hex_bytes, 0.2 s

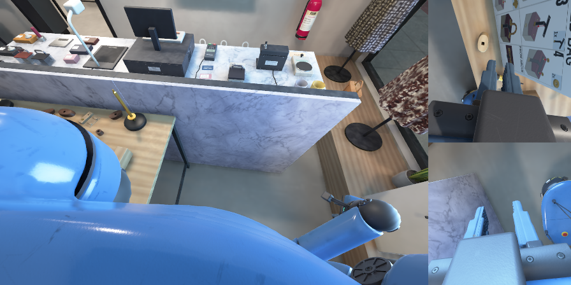R 480 655 75, 26 95 16, -36 24 -90, 39. L -808 470 289, -15 99 8, 46 0 89, 13. Base. Head 18 60. Camera 1648, 0 87 50, 100 0 0

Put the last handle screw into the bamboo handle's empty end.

80080080080080080096D800800800800800800DBE9B68127F1800800
